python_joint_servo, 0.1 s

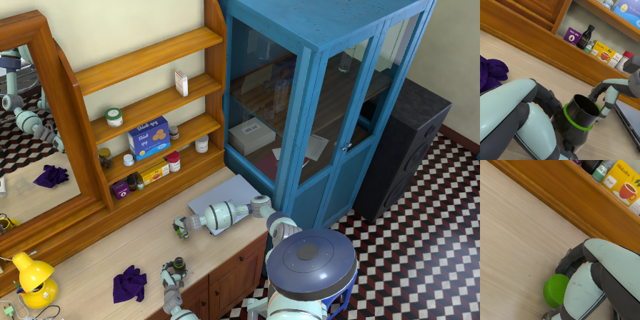R joints 21 56 -30 102 23 -81 74, 530 -456 15, -1 -1 -100, 70 -71 0, 59, tips 15 9 125, 23 83 126, 6 83 125, -10 40 67. L joints 41 0 -60 68 75 -31 27, 509 -248 45, -37 -80 -47, -90 43 0, 55, tips 15 -8 125, 23 -77 126, 7 -80 126, -10 -41 66. Torso joints 371. Camera 249 665 1744, 1 -69 -72, -100 -7 5
right.servo_j([0.373, 0.979, -0.521, 1.774, 0.395, -1.406, 1.292])
right.gripper.move(0.059)
right.move_thumb(0.015, 0.009, 0.125)
right.move_index(0.023, 0.083, 0.126)
right.move_middle(0.006, 0.083, 0.125)
right.move_ring(-0.010, 0.040, 0.067)
left.servo_j([0.711, -0.003, -1.048, 1.183, 1.307, -0.533, 0.466])
left.gripper.move(0.055)
left.move_thumb(0.015, -0.008, 0.125)
left.move_index(0.023, -0.077, 0.126)
left.move_middle(0.007, -0.080, 0.126)
left.move_ring(-0.010, -0.041, 0.066)
torso.move(0.371)

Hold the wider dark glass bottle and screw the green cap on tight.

right.servo_j([0.373, 0.978, -0.521, 1.771, 0.398, -1.405, 1.290])
right.gripper.move(0.053)
right.move_thumb(0.015, 0.011, 0.125)
right.move_index(0.023, 0.079, 0.126)
right.move_middle(0.006, 0.078, 0.125)
left.servo_j([0.712, -0.003, -1.048, 1.182, 1.306, -0.533, 0.466])
left.gripper.move(0.037)
left.move_thumb(0.016, -0.032, 0.122)
left.move_index(0.023, -0.067, 0.124)
left.move_middle(0.006, -0.068, 0.123)
left.move_ring(-0.010, -0.041, 0.064)
